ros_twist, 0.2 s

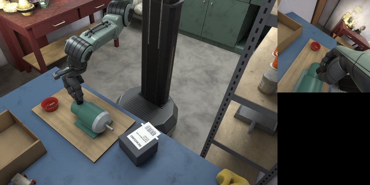R 678 164 153, 3 20 -98, -12 -97 -20, 24, tips 19 33 149, 30 76 150, 7 78 150, -13 52 67. Base. Camera 976 765 771, -54 -47 -70, -66 75 0

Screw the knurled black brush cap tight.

twist: {linear: {x: 0.000, y: 0.000, z: 0.000}, angular: {x: 0.00, y: 0.00, z: 0.00}}
gripper: {position: 0.010}
thumb: {thumb_x: -0.001, thumb_y: -0.048, thumb_z: 0.016}
index: {index_x: 0.007, index_y: 0.020, index_z: 0.007}
middle: {middle_x: 0.001, middle_y: 0.024, middle_z: 0.011}
ring: {ring_x: 0.000, ring_y: 0.000, ring_z: 0.000}
cmd_vel: {linear: {x: 0.000, y: 0.000}, angular: {z: 0.00}}
